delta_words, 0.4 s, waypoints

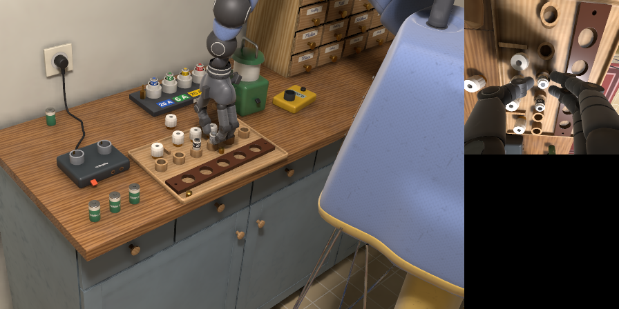R 34 899 1390, 0 100 0, 68 0 -73, 28, tips 0 -26 176, 15 25 178, -15 25 178. Camera 1817, 5 57 82, 100 -9 0

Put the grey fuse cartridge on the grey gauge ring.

R away 1 tipaway 0 close 8t500504500i500495500m500495500
